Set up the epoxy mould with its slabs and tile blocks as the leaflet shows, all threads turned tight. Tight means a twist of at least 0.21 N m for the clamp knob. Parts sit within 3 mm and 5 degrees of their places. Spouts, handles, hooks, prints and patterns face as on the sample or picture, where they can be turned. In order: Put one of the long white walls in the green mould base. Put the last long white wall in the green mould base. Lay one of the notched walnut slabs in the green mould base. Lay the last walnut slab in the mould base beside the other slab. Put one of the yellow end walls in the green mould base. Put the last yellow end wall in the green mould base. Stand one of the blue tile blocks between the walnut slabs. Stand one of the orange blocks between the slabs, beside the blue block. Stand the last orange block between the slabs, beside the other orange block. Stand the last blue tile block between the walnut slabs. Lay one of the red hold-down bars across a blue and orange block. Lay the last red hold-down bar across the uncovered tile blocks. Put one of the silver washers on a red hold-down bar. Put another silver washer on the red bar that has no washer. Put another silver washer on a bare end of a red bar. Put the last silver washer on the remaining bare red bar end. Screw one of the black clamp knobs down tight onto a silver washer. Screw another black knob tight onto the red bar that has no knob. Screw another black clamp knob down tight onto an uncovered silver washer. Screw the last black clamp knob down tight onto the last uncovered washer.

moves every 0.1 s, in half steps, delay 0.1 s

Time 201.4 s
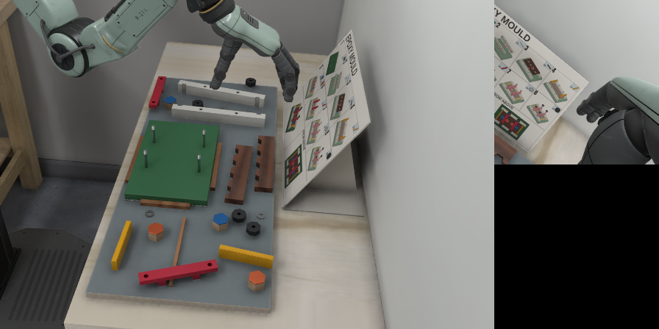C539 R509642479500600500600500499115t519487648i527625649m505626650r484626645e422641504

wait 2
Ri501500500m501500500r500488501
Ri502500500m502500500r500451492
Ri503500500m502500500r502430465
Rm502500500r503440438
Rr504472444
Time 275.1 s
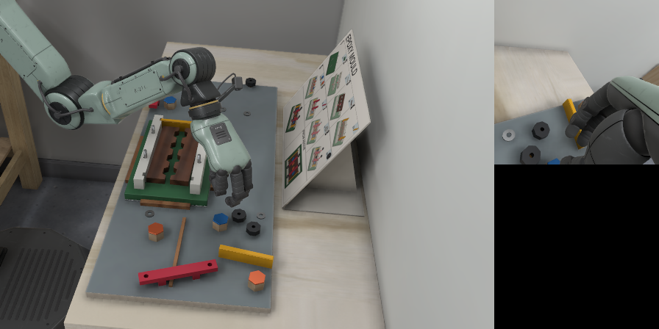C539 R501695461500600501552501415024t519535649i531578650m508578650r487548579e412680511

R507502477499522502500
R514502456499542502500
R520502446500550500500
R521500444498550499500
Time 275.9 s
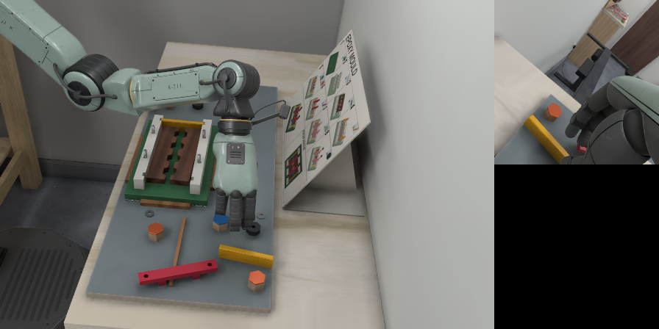C539 R507695443499600501498501400024t519535649i531578650m508578650r487548579e426662505

R512512468498530499500
R509520476498522499500
R503532486500512500500
R500532494500506500500
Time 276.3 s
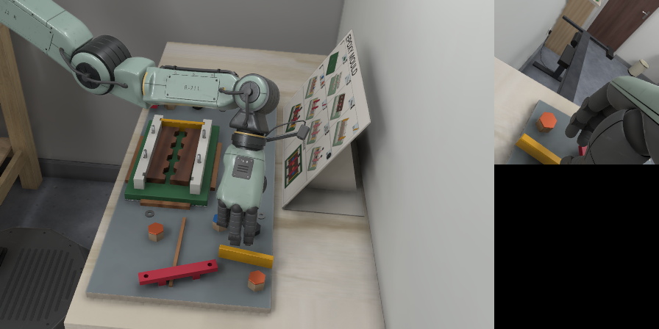C539 R510699436499600500478500402024t519535649i531578650m508578650r487548579e433649501

R501516498
hold
hold
R501518503498498499500
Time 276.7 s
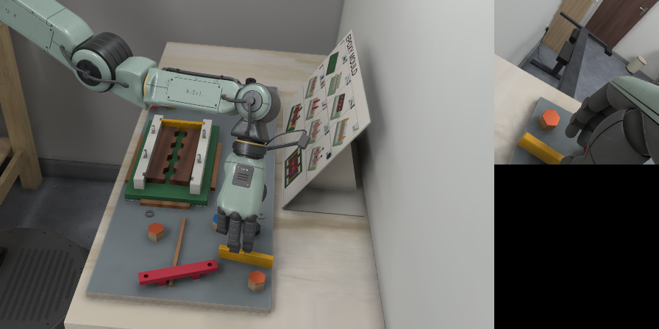C539 R510702436500600500476500403024t519535649i531578650m508578650r487548579e434647500

R502538501
R502544501
R502536501499500497500t500502500i500497500m500499500
R500526500t500505500i500494500m500495500
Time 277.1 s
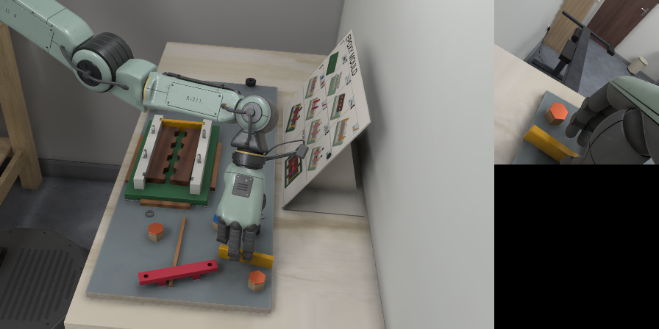C539 R510710436500600500477500403024t519535649i531578650m508578650r487548579e434647501

R498514499t500505500
R500504500t500505500i500494500m500495500
R500502500t500504500i500494500m500495500
Rt500504500i500494500m500495500
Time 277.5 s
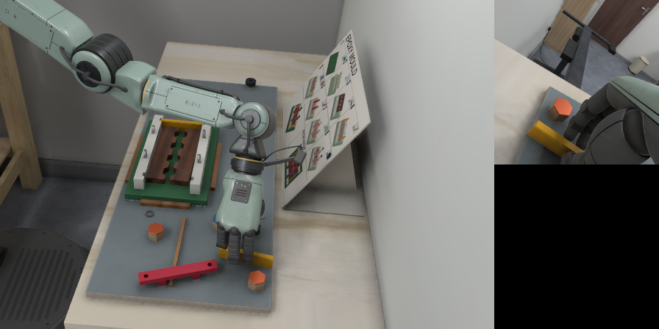C539 R510713436501600499477499403012t520540649i531571650m508572650r487548579e434648501

Rt500505500i500493500m500495500
Rt500500499i500499499m500495500
Rt500505498i499497498m500499499
Rt501510497i499496498m500498498r500501497
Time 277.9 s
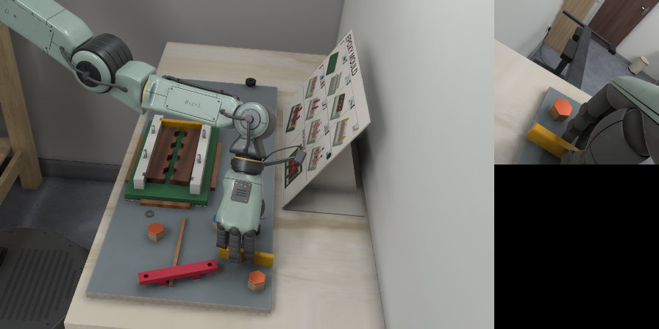C539 R510713436501600499477499403009t519540649i531567651m508568651r487548579e434648501

Rt501514496i499494498m500497497r500500496
hold
Rt501511497m499495498r500500497
R500496500r500500497
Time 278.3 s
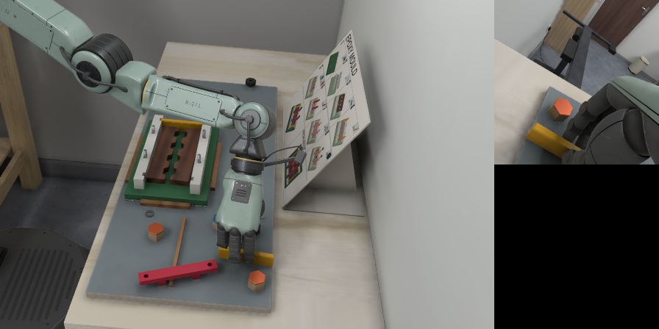C539 R510713436501600499477499403007t519543648i531567650m509569650r487548576e434648501

R500478500r500500497
R499456502t502511497r500501497
R496432505r500501497
R492418510500498500500
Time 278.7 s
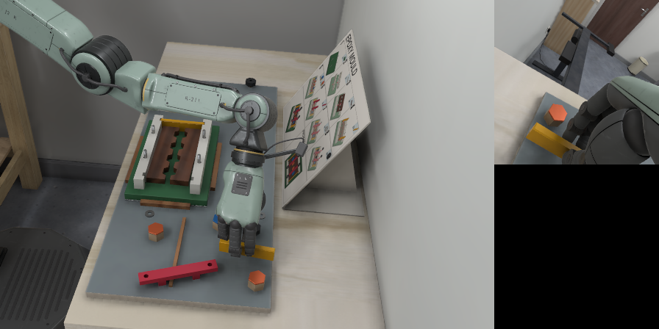C539 R510706436501600499477499403007t519542649i531567650m508569650r487549572e433649501

R483434522502496501500r500501497
R472460534501496503500
R467472541499496502500
R478482530r500502499
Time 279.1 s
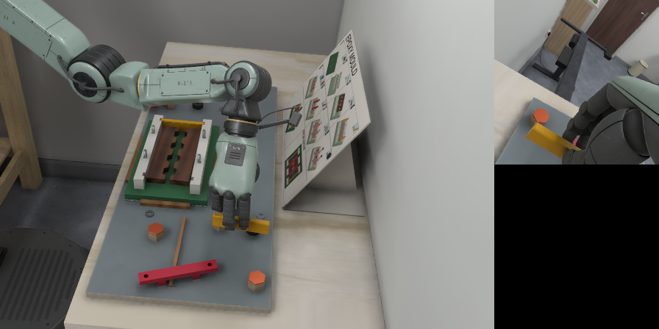C539 R505693442501600499479499402007t519542649i531567650m508569650r486550569e430655503

R491494514
hold
hold
hold
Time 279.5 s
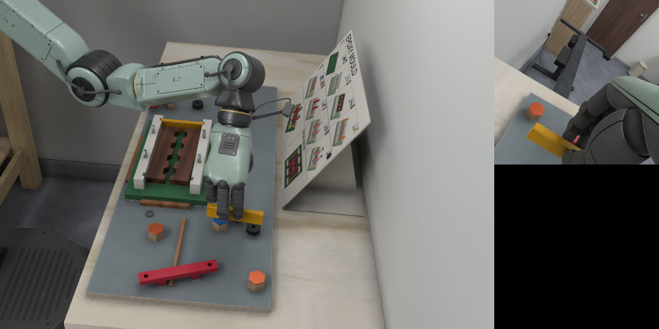C539 R503692444501600499480499402007t519542649i531567650m508569650r486552568e428660506

R500500500
Re498496499
Re496490500
R500502500e495484502
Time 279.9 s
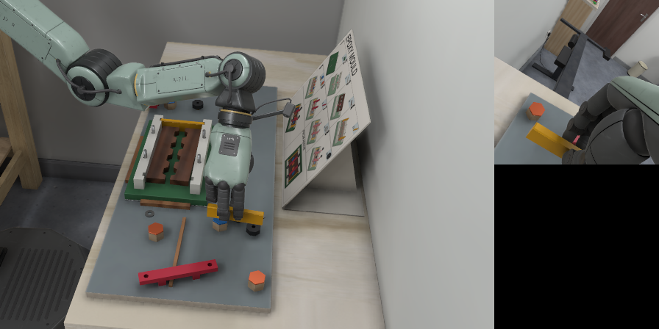C539 R503692444501600499480499402007t519542649i531567650m508569650r486552568e428659506

Re493480502
Re493476502
Re493474502
Re493472502
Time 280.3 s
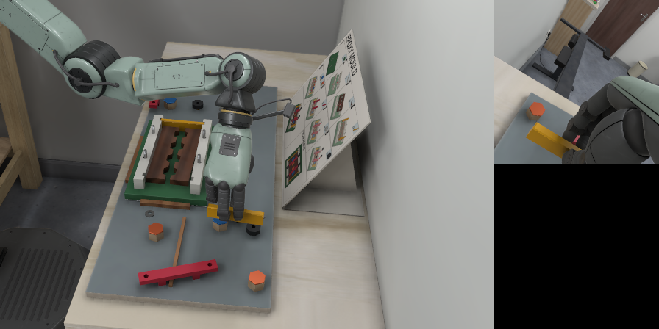C539 R503692444500600499480499402007t519542649i531567650m508569650r486552568e427655506

Re493470502
Re493470502
R500498500e493472502
Re496476500
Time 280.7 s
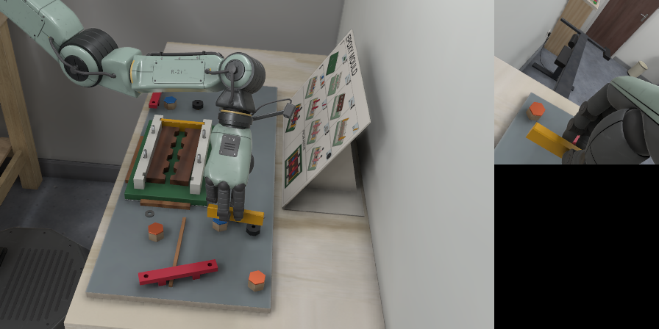C539 R504692444500600499480499402007t519542649i531567650m508569650r486552568e426648507

Re496482500
Re496486500
R500498500
hold
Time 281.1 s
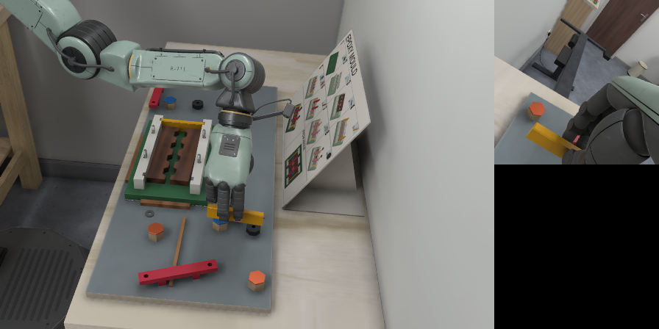C539 R503692444500600499480499402007t519542649i531567650m508569650r486552568e425643507

hold
hold
hold
R480496525500496500500
R461496547502494501500
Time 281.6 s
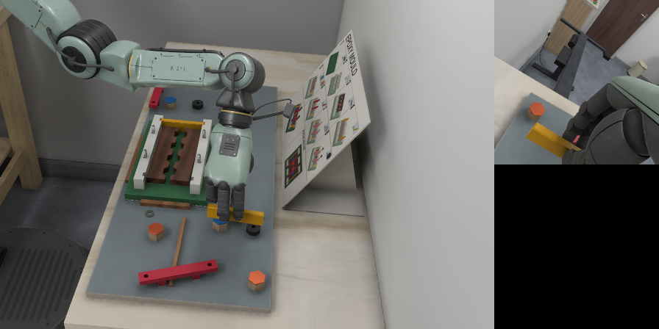C539 R502691446501600499481499402007t519542649i531567650m508569650r486552568e423646508

R450498560502494501500
R446496565500494500500
R438500568499494502500
R432502573499496502500
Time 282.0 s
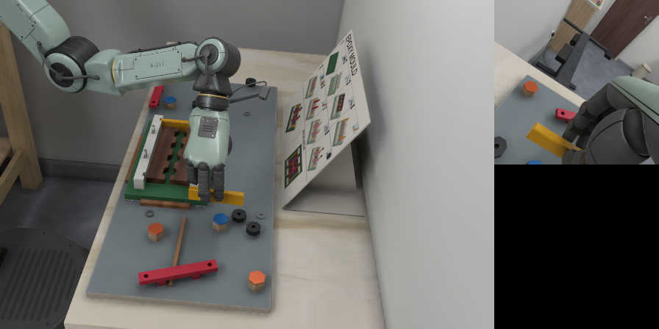C539 R492691458501600499485499401007t519542649i531567650m508569650r486552568e415657514

R429502574
R427500575497498501500
R426502572
R432510566499500502500
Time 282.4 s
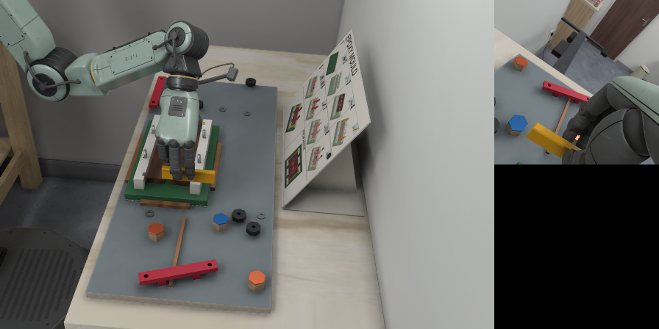C539 R476691474502600497487497401007t519542649i531567650m508569650r486552568e401669524

R445518556499500502500
R465528536
R483532517
R496524505
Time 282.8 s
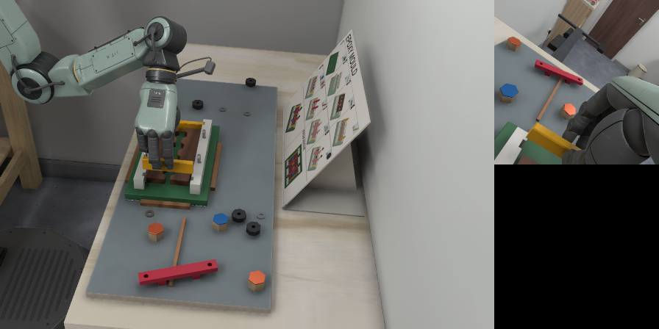C539 R466696484501600496487496401007t519542649i531567650m508569650r486552568e388677530

R499510502
hold
hold
hold
hold
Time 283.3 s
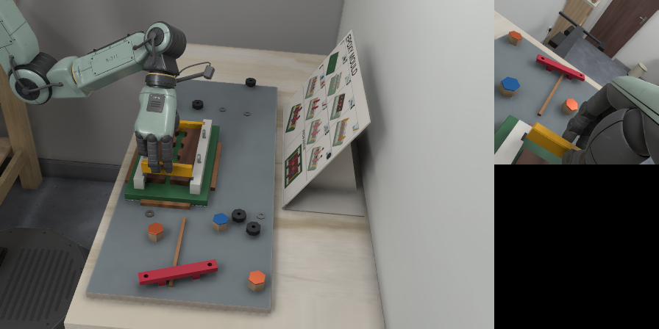C539 R465698484501600497487497401007t519542649i531567650m508569650r486552568e387677530

R503508499i498493498
R504516500
R502518501501500498500
R500514500
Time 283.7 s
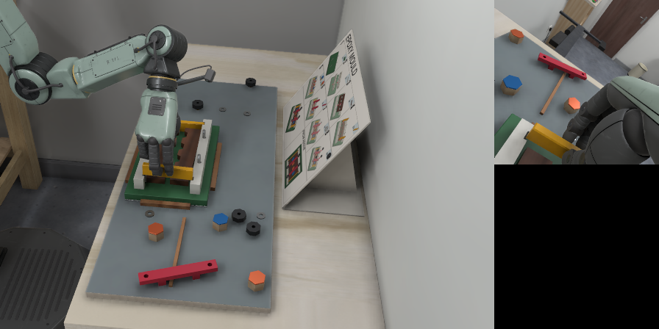C539 R466700484501600497487497401007t519542649i531567650m508569650r486552568e387677530

R500508500
R500504500
hold
hold
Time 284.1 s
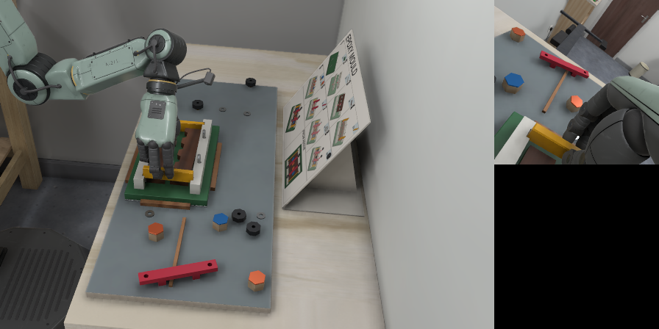C539 R466702484502600497487497401007t519542649i531567650m508569650r486552568e386677530

R497512501
R497524501499500502500
R499524502
R500516500t502508498i499495498m500496498
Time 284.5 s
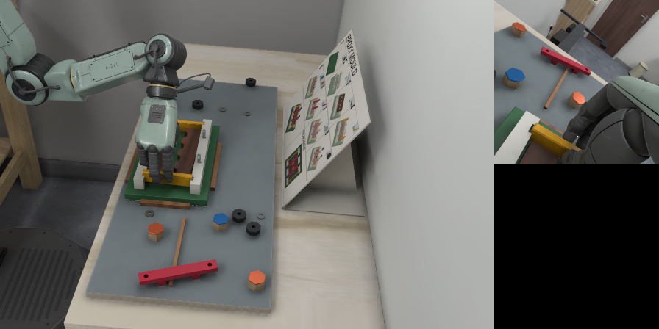C539 R466705484501600497487497401007t519542649i531567650m508569650r486552568e385678531

R500508500t501503499i500498499m500499499
R500500500t500499500i500501500m500501500
hold
Ri500501500m500501500
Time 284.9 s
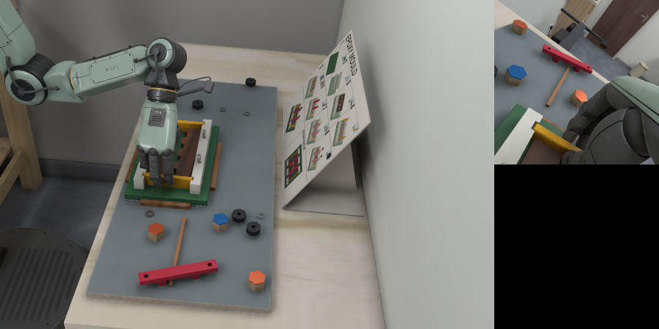C539 R466707484501600497487497401009t519541649i531568650m508570650r486552568e384678531

Rt500499500i500501500m500501500
Rt500497500i500503500m500503500
Rt500493500i500508500m500506500r500498503
Rt500495500m500505500r500499506
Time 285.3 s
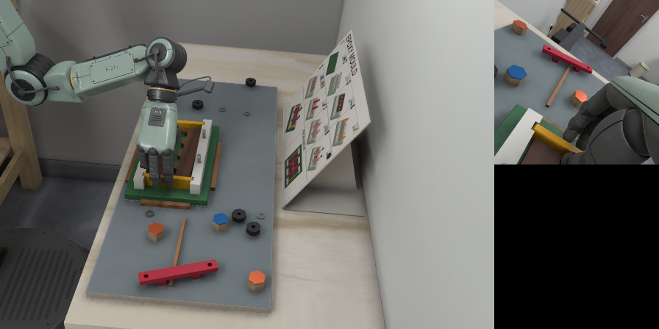C539 R466707484501600497487497401014t519539649i531570650m508572650r486552568e385678531

Rt500498500i500505500r500499506
Rr500499507
R500498500r500498505
R500486500r500498505
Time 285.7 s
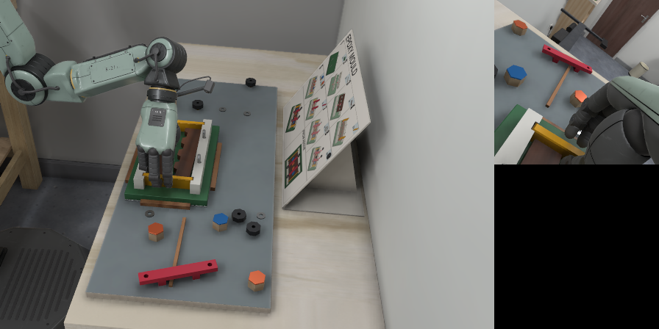C539 R466707484501600497487497401022t519535649i531577650m508576650r487549577e385678531

R500470500
R500458500
R499450502
R500456500i500499500
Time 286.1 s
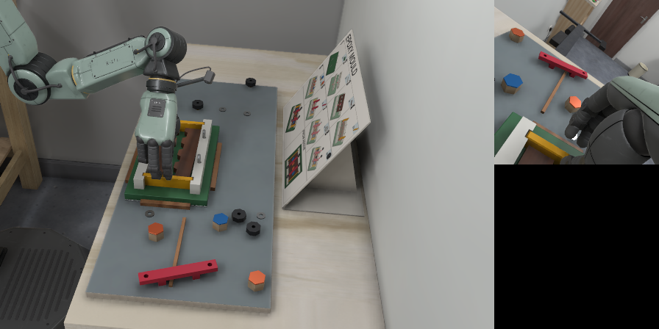C539 R466699484501600497487497401022t519535649i531577650m508576650r487548580e386677530

R500468500
R500482500
hold
hold
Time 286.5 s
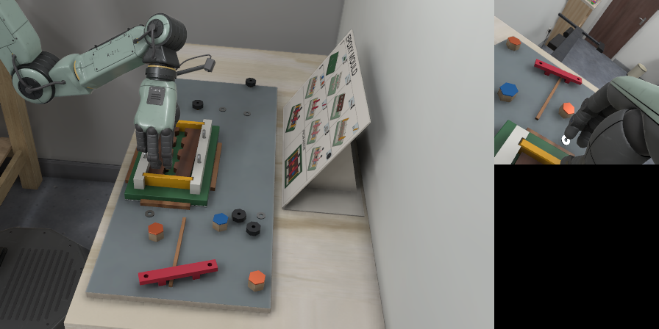C539 R466693484501600497487497401022t519535649i531576650m508576650r487548580e389676530

hold
Rt501499500i500503500
Rt500489502i499515503m499491493
Rt500472502i498532502m499478472
Rt500460500i494540499m499479455
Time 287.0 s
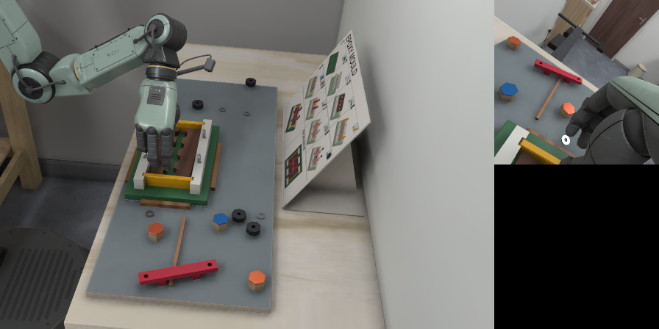C539 R466693484501600497487497401030t519530650i531585653m507570645r487548580e389676530

Rt501464497i491533495m501489454
Rt501477496m501496472
Rt500490497i494507497
Rm501499493
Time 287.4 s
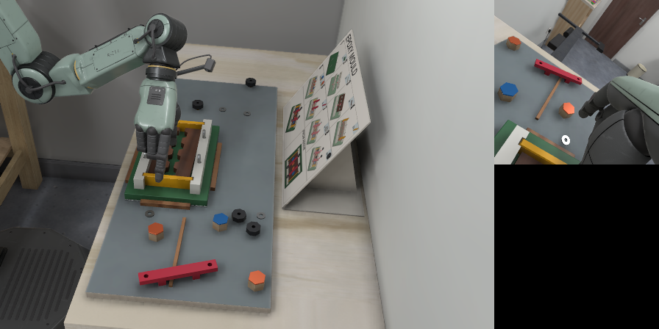C539 R466693484501600497487497401080t520489648i522624649m507552595r487548580e389676530

hold
Rt500499500m500501497
hold
hold
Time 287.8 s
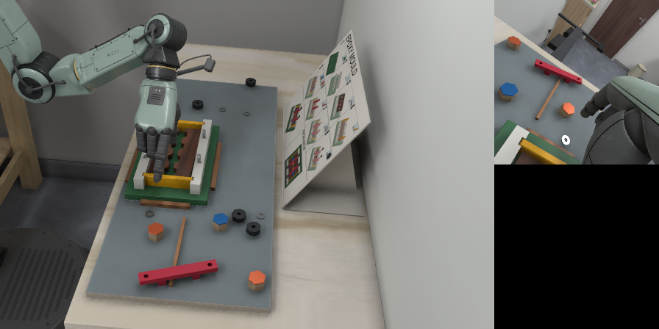C539 R466693484501600497487497401083t519487647i519625648m508552590r487548580e389676530

hold
R498500512500492500500t500506501i500492502
R497500525500480500500t500510501i500489502
R496500539499468502500t500512501i500487501
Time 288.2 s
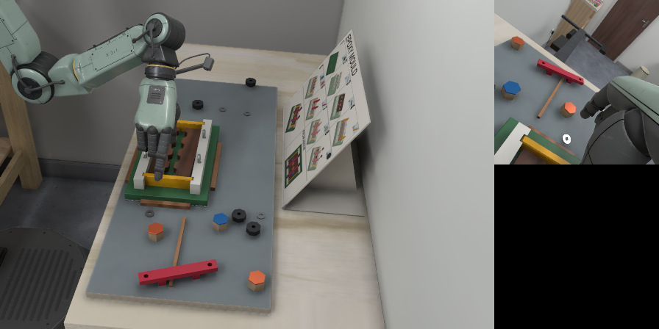C539 R466694486501600497492497400077t520490648i519621649m508552590r487548580e388676530

R495500552501458503500t500511500i500488500
R495500558502454501500t500511500i500489500
R495500558500452500500t500511500i500489500
R496502561502452501500t500511500i500489500
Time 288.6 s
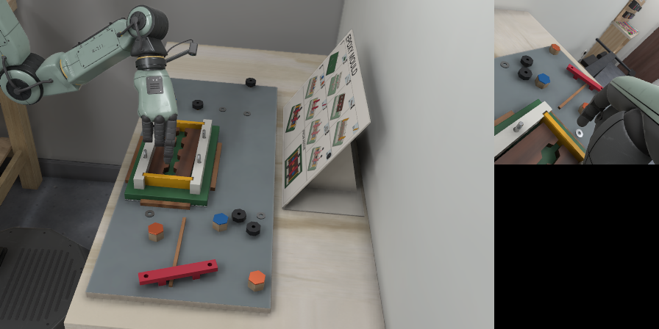C539 R465693498501600497524497403055t520505649i519605650m508552590r487548580e380680534

R496502561502452501500t500511500i500489500
R495500558502452501500t500511500i500490500
R495500558502452501500t500510500i500495500
R495500558502452501500t500509500i500495500
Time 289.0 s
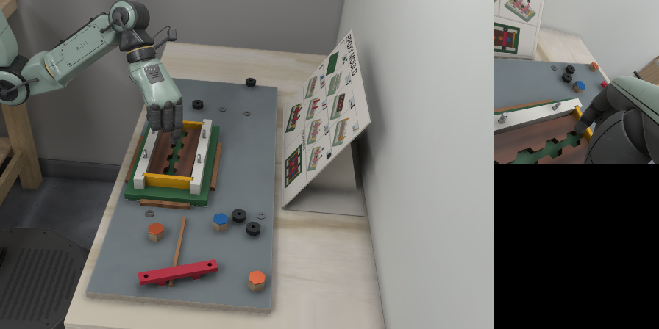C539 R464694511501600498558498419035t520518649i519592650m508552590r487548580e370682536

R495500558502452501500t500499500i500498500
R497502559502452501500t500502499i501493499m500500498r500500499
R497502559502452501500t500501500i500498500m500501500r500500501
R495500558502452501500t499500500i499500500r500500501
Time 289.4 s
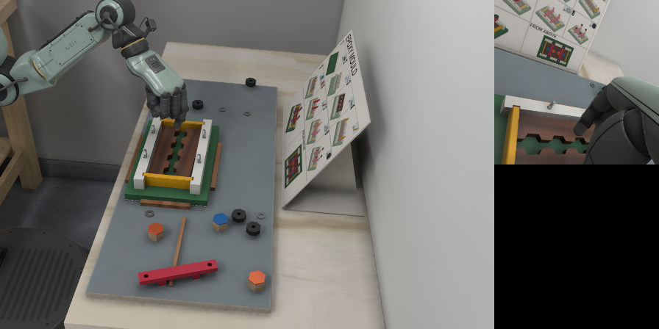C539 R463694526501600498586498449027t520523648i520586649m508552588r487548579e362684537

R495500560502452501500t500504500i500497500m500501500r500500499
R495502560502452501500t500501500i500499500m500500501r500500499
R497502559502452501500
R497500559502452501500t500505499i500496499m500499499r500500499
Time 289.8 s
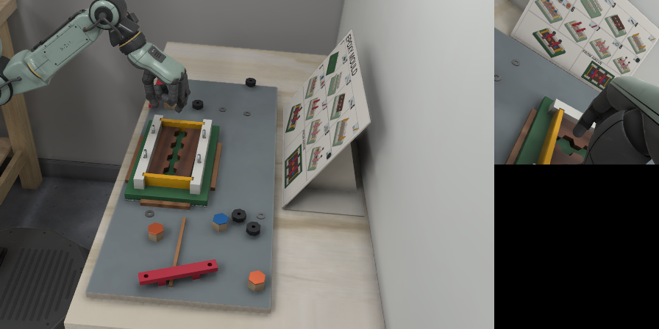C539 R461694538500600498598499480026t520525648i520586650m508553589r487548579e359684537

R495500558502452501500t500501500i499500500m500499500r500500501
R495502558502450501500t500504500i500496500m500500499r500500499
R497502559504452501500t500498501i500502501m500500501r500500501
R497500559504452501500
